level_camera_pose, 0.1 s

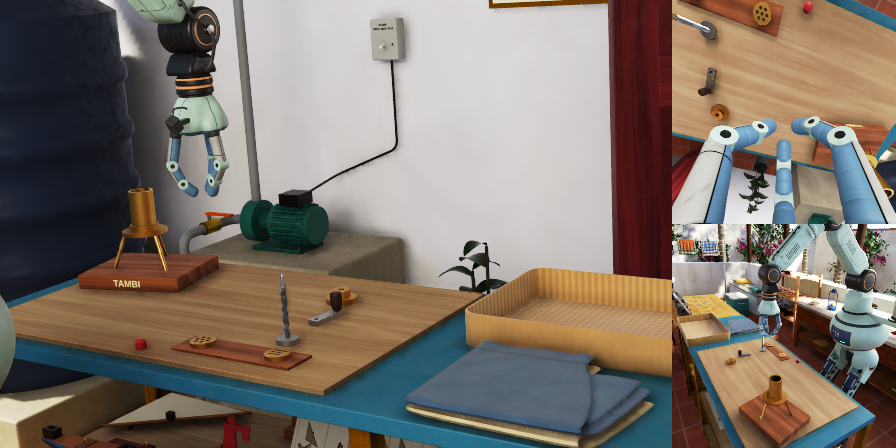R -238 336 1781, 0 100 0, -68 0 73, 21, tips 0 -19 146, 16 9 146, -16 9 147. Base. Camera 1244, -2 23 97, 100 8 0
R440584695500600500432500573021t500500500i500500500m500500500 B500500500

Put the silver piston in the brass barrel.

R448585685500600499428501569022
